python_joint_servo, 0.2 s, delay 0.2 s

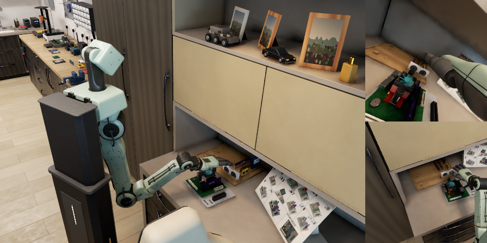R joints 46 -1 128 20 -74 -13, 492 -287 111, 33 -7 -94, 84 -44 33, 28, tips 74 118 94, 31 159 129, 6 171 134, -23 170 120. Torso joints 554. Base. Camera -702 -895 1148, 73 49 -47, 56 -83 1
arm.servo_j([0.806, -0.023, 2.239, 0.353, -1.291, -0.235])
arm.gripper.move(0.028)
arm.move_thumb(0.074, 0.118, 0.094)
arm.move_index(0.031, 0.159, 0.129)
arm.move_middle(0.006, 0.171, 0.134)
arm.move_ring(-0.023, 0.170, 0.120)
torso.move(0.554)
base.move(0.000, 0.000, 0.000)

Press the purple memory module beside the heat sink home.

arm.gripper.move(0.000)
arm.move_thumb(0.030, 0.055, 0.098)
arm.move_index(0.023, 0.063, 0.150)
arm.move_middle(0.008, 0.052, 0.092)
arm.move_ring(-0.013, 0.048, 0.084)
